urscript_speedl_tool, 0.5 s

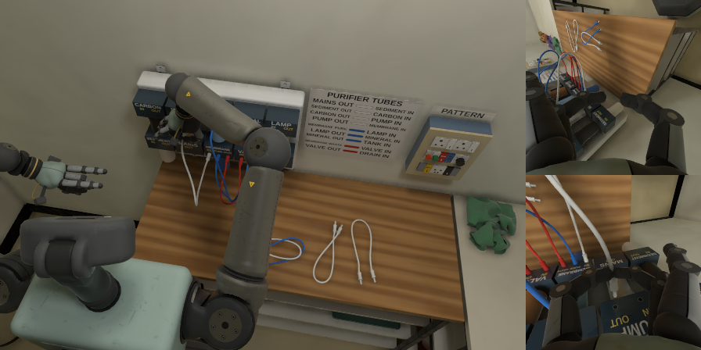R -233 961 781, -22 97 12, -96 -24 17, 0, tips 0 -10 129, 23 77 145, 0 7 131, -23 77 145. L -499 1009 627, 71 71 2, -70 70 11, 18, tips 0 18 129, 23 -102 129, 0 -17 131, -23 -101 130. Base. Camera 1329, 1 83 56, 100 -2 0

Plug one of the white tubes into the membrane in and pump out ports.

speedl(in_tool([0.000, -0.005, -0.001, 0.00, 0.00, 0.00]), a=5) # right
rq_move(255) # right
set_thumb([0.000, 0.000, 0.000]) # right
set_index([0.000, 0.000, 0.000]) # right
set_middle([0.000, 0.000, 0.000]) # right
set_ring([0.000, 0.000, 0.000]) # right
speedl(in_tool([0.000, -0.004, 0.004, 0.00, 0.00, 0.00]), a=5) # left
rq_move(218) # left
set_thumb([0.000, 0.000, 0.000]) # left
set_index([0.000, 0.000, 0.000]) # left
set_middle([0.000, 0.000, 0.000]) # left
set_ring([0.000, 0.000, 0.000]) # left
set_base([0.000, 0.000, 0.000])
